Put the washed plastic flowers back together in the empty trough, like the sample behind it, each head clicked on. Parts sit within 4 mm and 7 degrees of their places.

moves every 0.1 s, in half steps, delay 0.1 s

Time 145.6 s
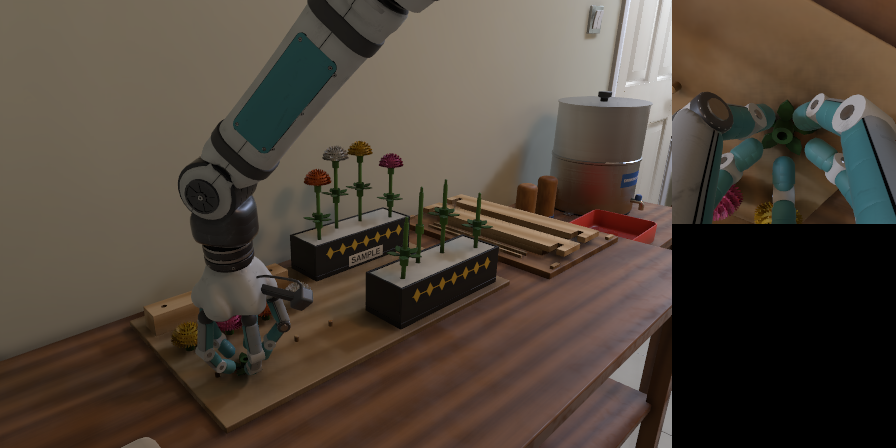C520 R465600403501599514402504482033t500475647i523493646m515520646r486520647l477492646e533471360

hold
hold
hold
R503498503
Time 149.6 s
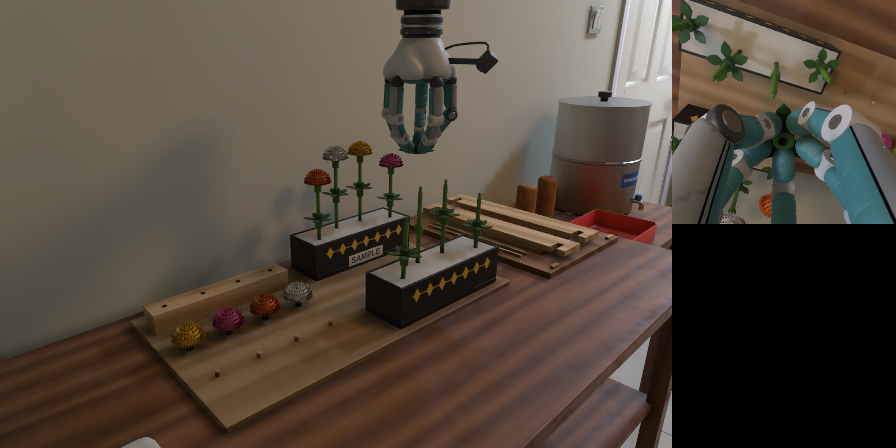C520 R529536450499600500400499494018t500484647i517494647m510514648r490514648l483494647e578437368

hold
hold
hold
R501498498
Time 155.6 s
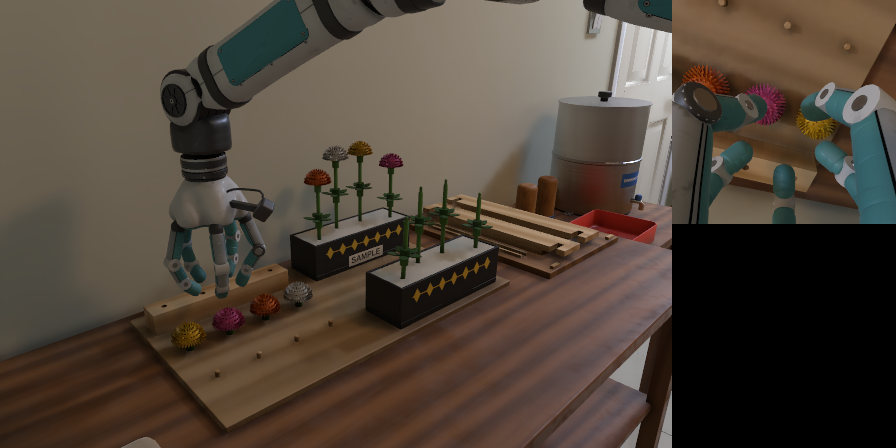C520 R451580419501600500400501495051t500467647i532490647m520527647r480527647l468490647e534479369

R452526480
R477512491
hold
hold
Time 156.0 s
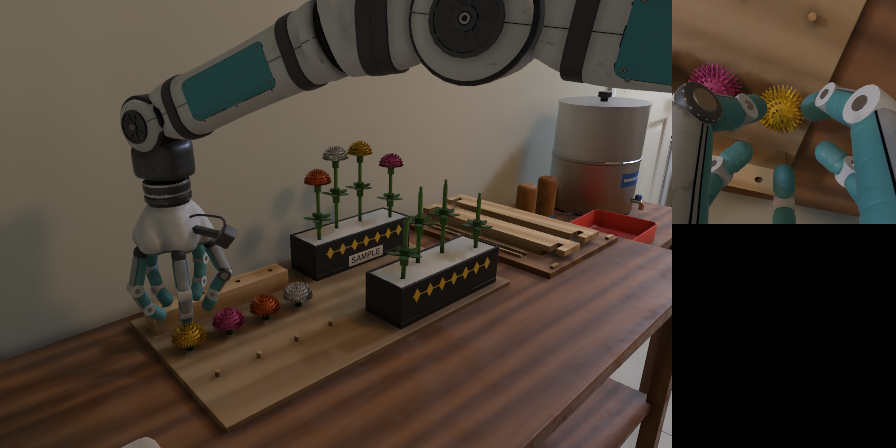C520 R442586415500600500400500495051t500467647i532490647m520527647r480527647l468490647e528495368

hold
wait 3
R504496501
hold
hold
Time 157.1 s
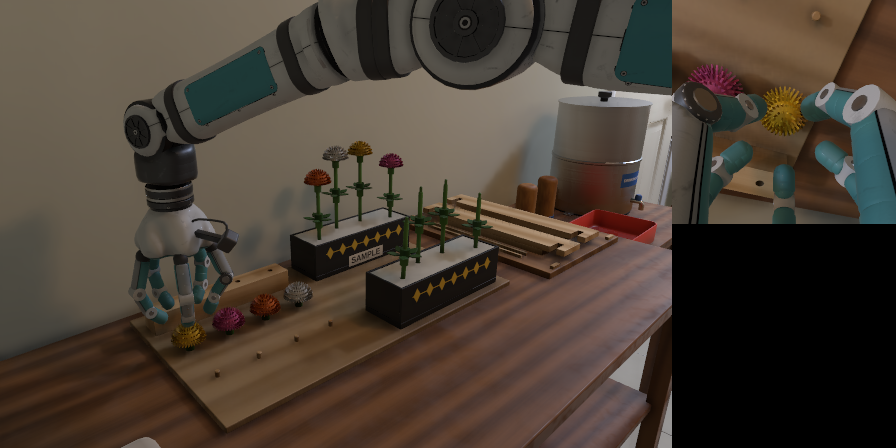C520 R443589416500600500400500495051t500467647i532490647m520527647r480527647l468490647e528496368

R503540500
R503530500
R503516500
R503506500
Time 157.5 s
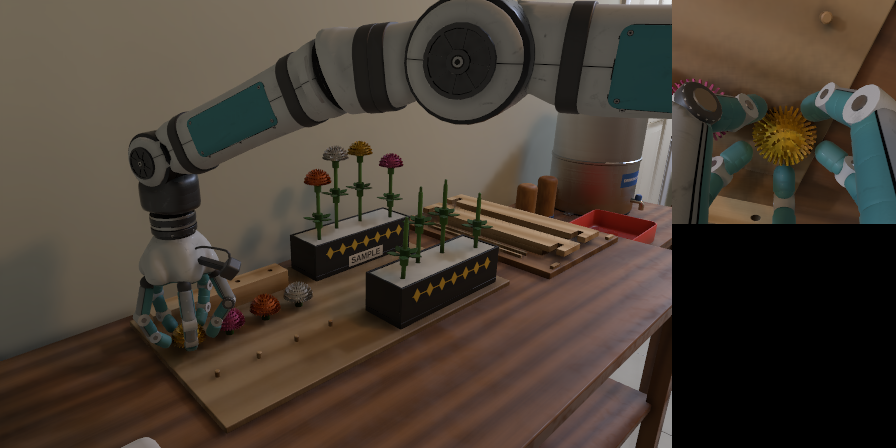C520 R443597416500600500400500495051t500467647i532490647m520527647r480527647l468490647e527503368

hold
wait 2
Rt500504500i496501500m498496500r502497500l503501500
Rt500505500i495502500m497495500r503495500l505501500
Rt500505500i495502500m497495500
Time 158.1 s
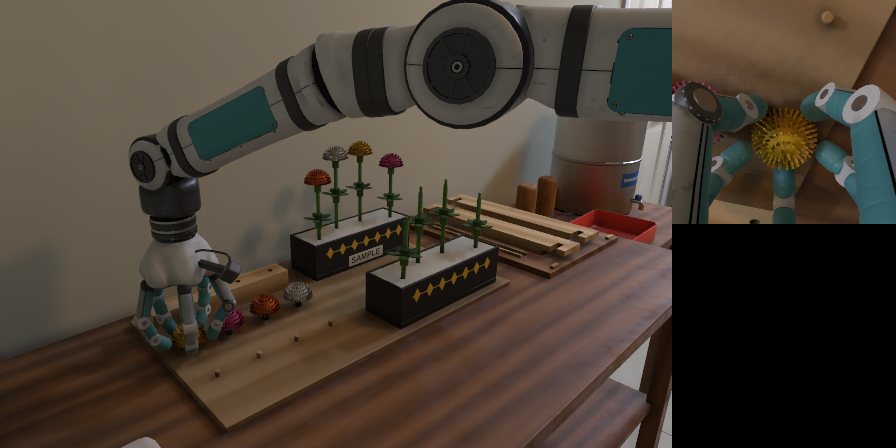C520 R442598416500600500400500495049t500468647i531490647m519526647r481527647l469490647e527504368

Rt500500499i499500500m499499500r503495500l505502500
Rt500503498i496501498m497496497r503497498l503501498
Rt500507497i491503496m494492495r505494496l508503496
Rt500510496i487505494m491488494r507490494l512504494
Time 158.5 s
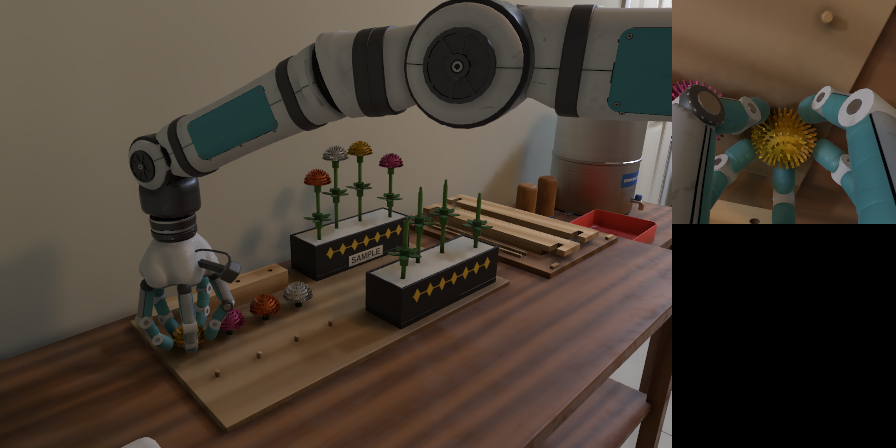C520 R442598416500600500400500495044t500469646i529490647m518524647r483523647l472491647e527504368

hold
R506484500t500509497i488504495
R507460501r506492496
R520440507m493488495l512503495
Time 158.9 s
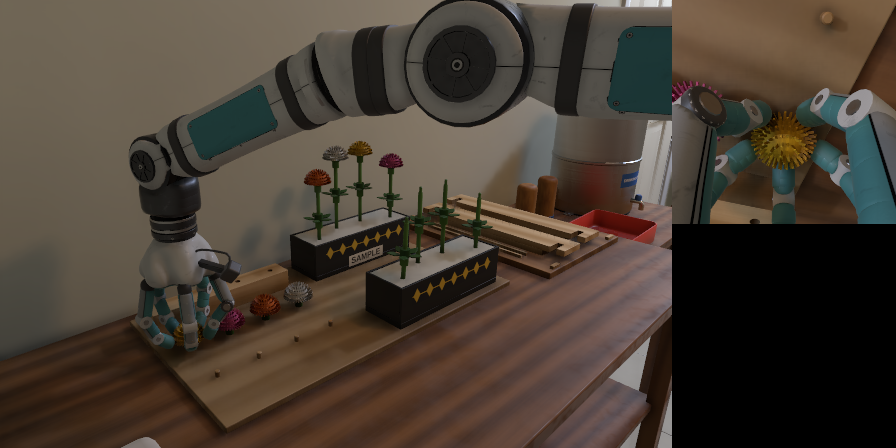C520 R443597416500600500400500495040t500472646i527491646m517524646r484521646l473491646e528502368

R545432518t500507497
R566432527500502500500
R578436532500504500500
R584442534500504500500
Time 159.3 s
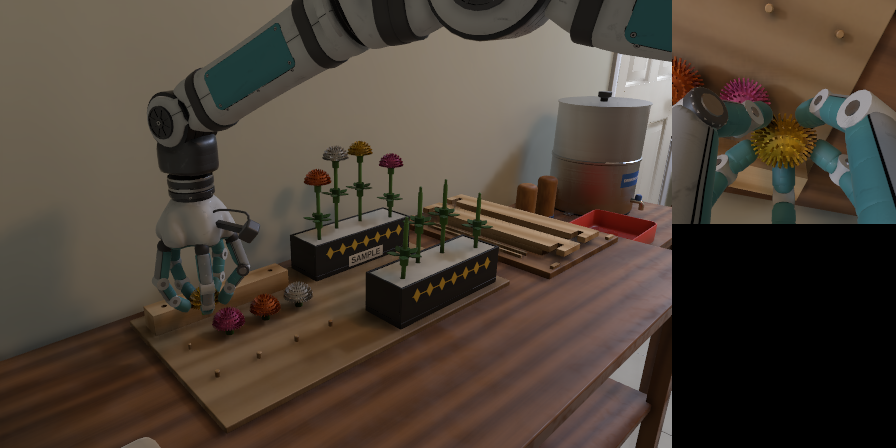C520 R451583420500600500400500495038t500473646i526491646m516523646r485520645l473491646e533484370

R587446537500504500500
R588450535500504497500
R588452535500504497500r504495497
R590454537498504499500
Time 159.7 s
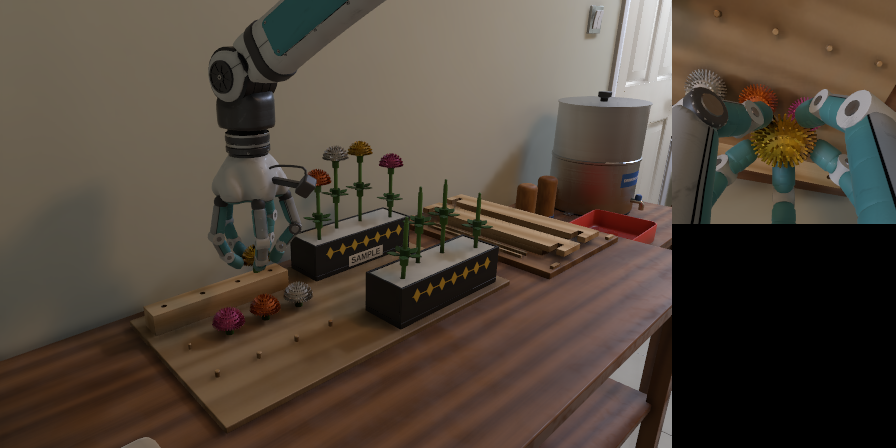C520 R469571428500600500400500499037t500473646i526491646m516523646r485520645l473491646e544466371

R591454538500504500500
R590454537500504500500
R590454537500504500500
R591456538500506497500
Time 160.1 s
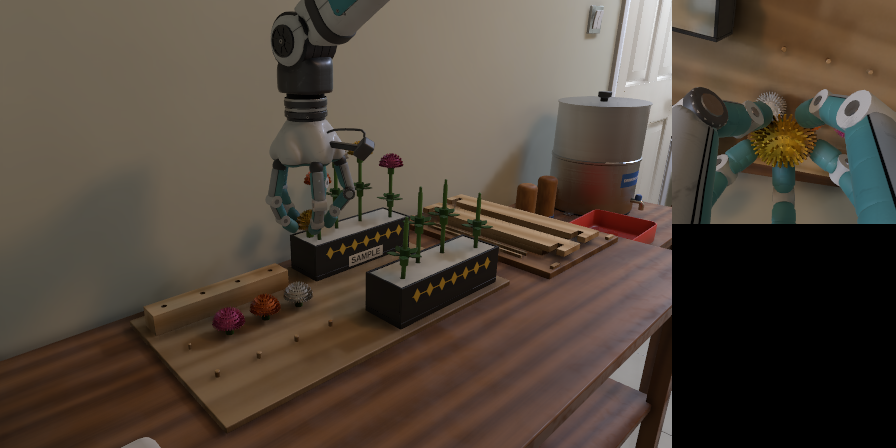C520 R489561437499600500400499502037t500473646i526491646m516523646r485520645l473491646e555454373

R591458538500506497500m494488494l512503495
R588458538500504500500
R590458537500504500500
R591458535
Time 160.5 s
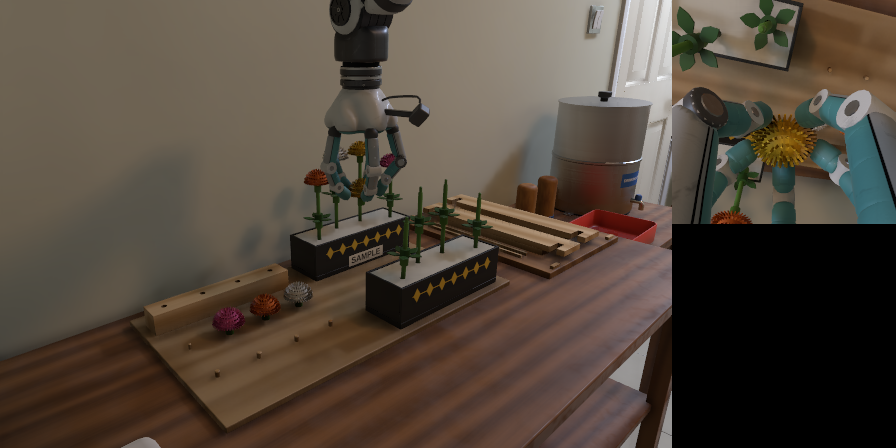C520 R509552446499600500400499505037t500473646i526491646m517522646r486520645l473491646e566446373

R591458538501504498500
R591458538m495489495r503496498
R590460537498504499500
R579464530
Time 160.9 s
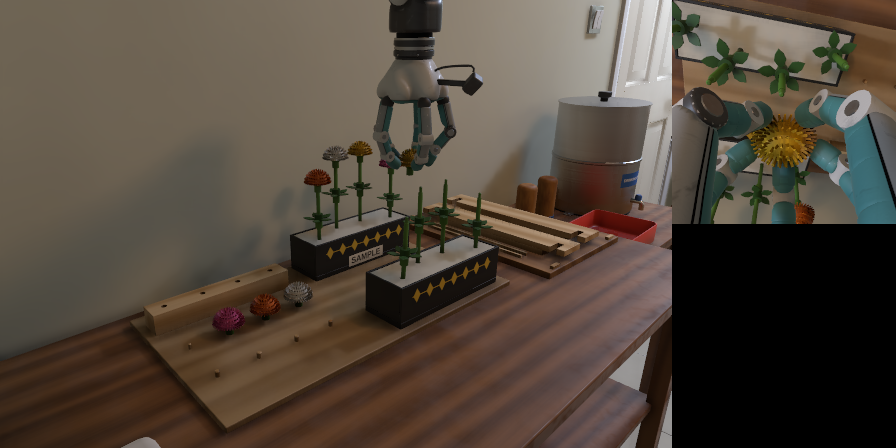C520 R529543455500600501400500508037t500473646i526491646m517522646r486520645l473491646e576441373

R563470525
R540482515
R516492506
hold
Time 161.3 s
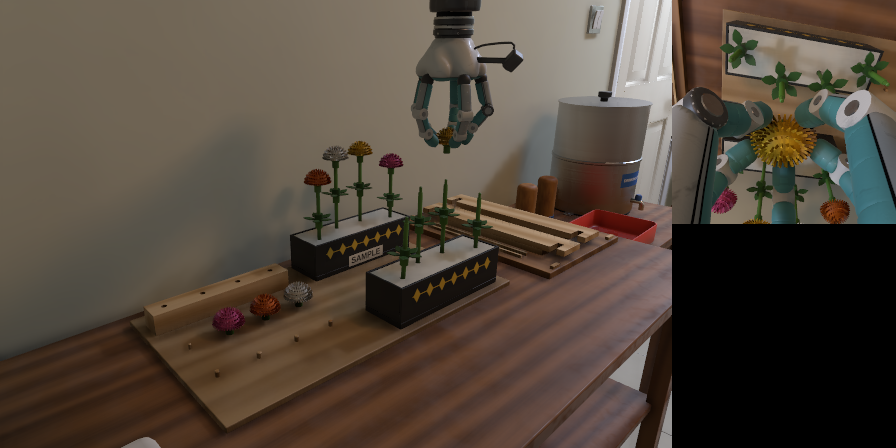C520 R542537461500600500400500509037t500473646i526491646m517522646r486520645l473491646e582439374

hold
hold
hold
R501498496
hold
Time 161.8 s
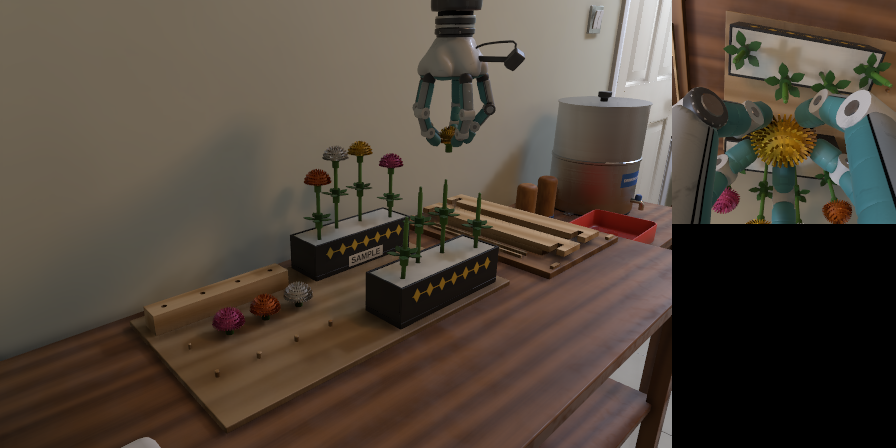C520 R543537461500600500400500509037t500473646i526491646m517522646r486520645l473491646e582439374

R500498497
Rt500507497i489503495r502496498l513502494
hold
hold
R503520497502502501500
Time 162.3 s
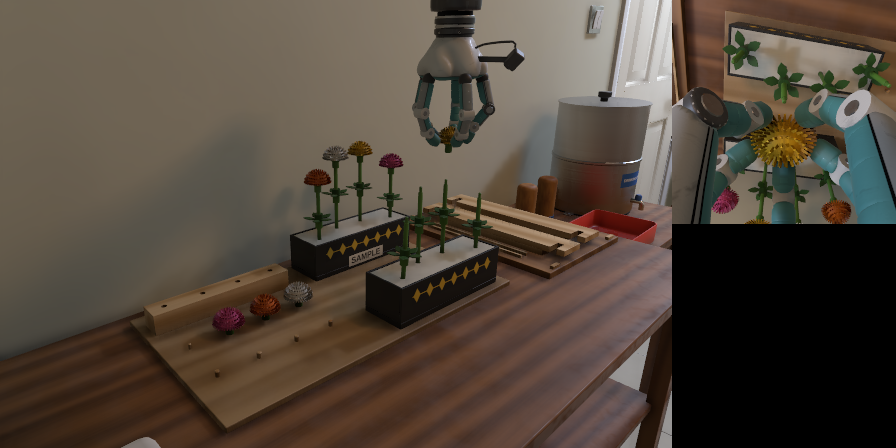C520 R542537461500600500400500509037t500473646i526491646m517522646r485519645l473491645e582439373

R503540497
R501540498
R500532500
R500524497
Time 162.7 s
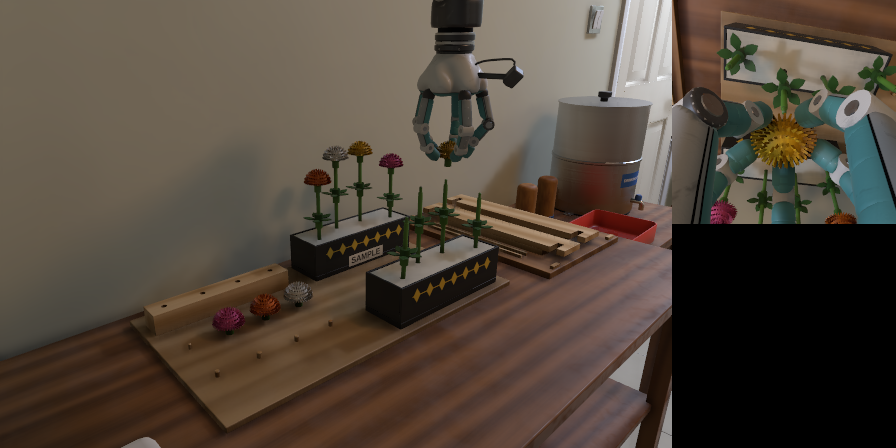C520 R542544460500600500401500510037t500473646i526491646m517523646r485519645l473491645e582441375

R501516496
R503512497
R501510498
hold
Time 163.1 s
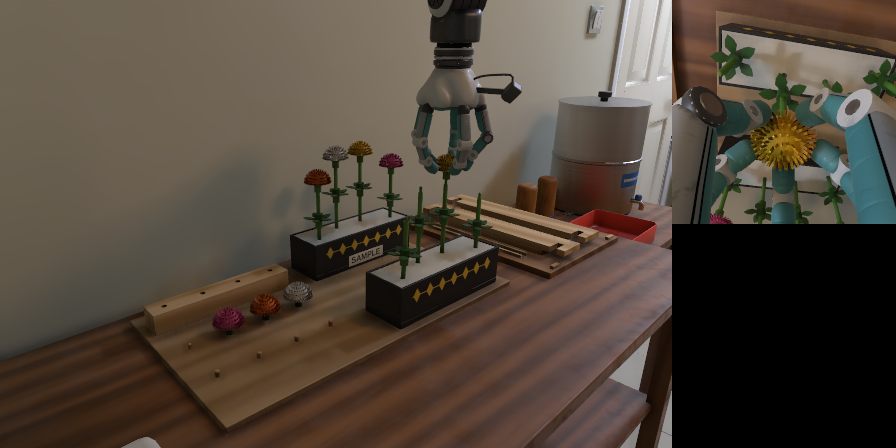C520 R542548460500600500401500510039t500472646i527491646m517523646r484521645l473491646e581442376

R501500498
Rr504495498l513502495
hold
Rt500512495i484505492m493485493r506491496l516502493
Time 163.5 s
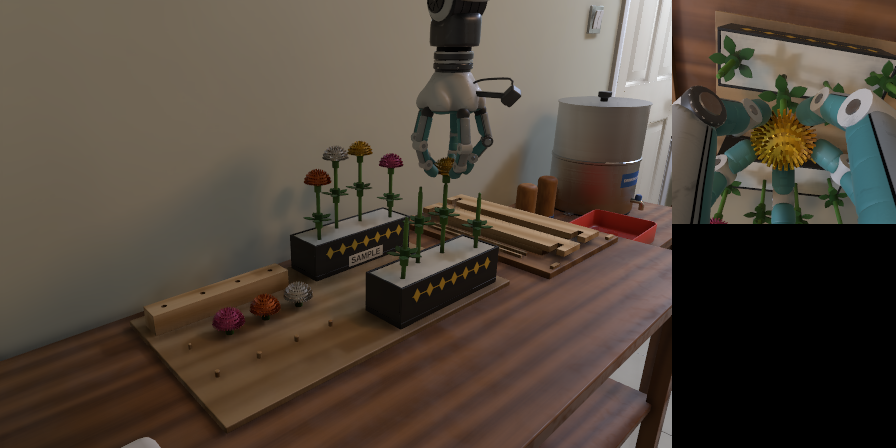C520 R542549460500600500401500510041t500471646i527491646m517523646r484522646l472491646e581442377

R501502498t500518491i476508487m488477487r513483490l525505487
R503508497t500522489i472509483m485474483r516479486l529507483
R503510497i471509483m484474483
R503510497r515478486l529506484
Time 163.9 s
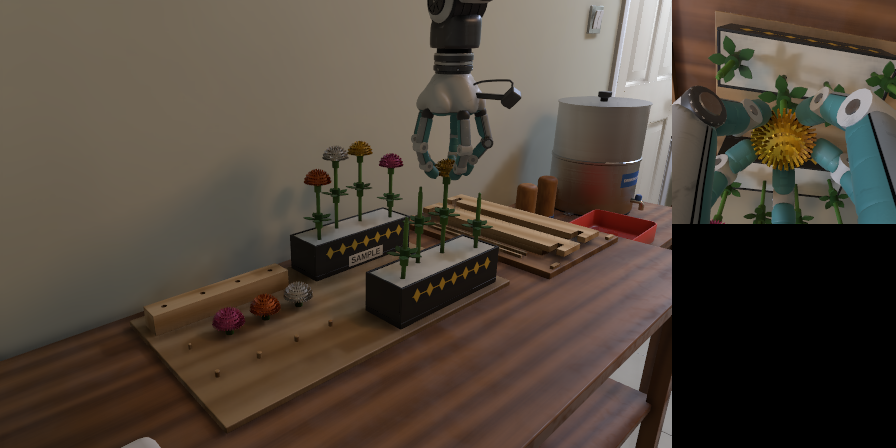C520 R542550460500600500401500510040t500471646i527490646m518522646r484522646l473491646e581442377

R503514497i472510483
R501516498
R503520497
R501524496i472510484m481476483r517477484l527509484
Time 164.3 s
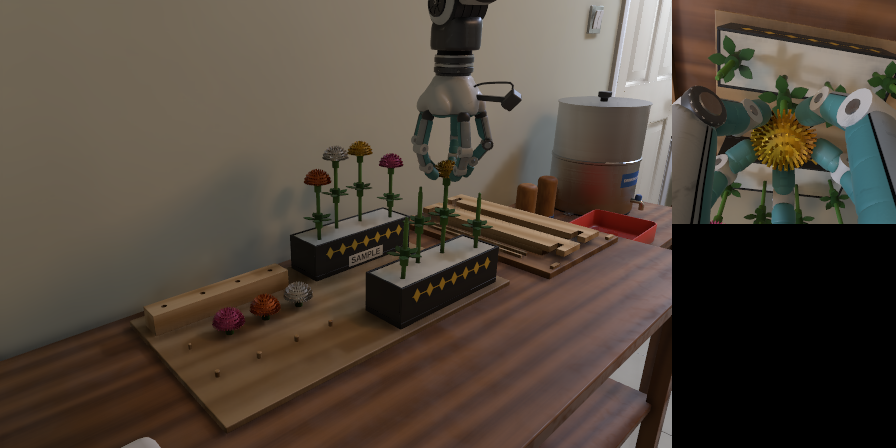C520 R543551460499600501401499510040t500471646i527490646m518522646r484522646l473491646e581442377

hold
hold
R503518497
R503510497
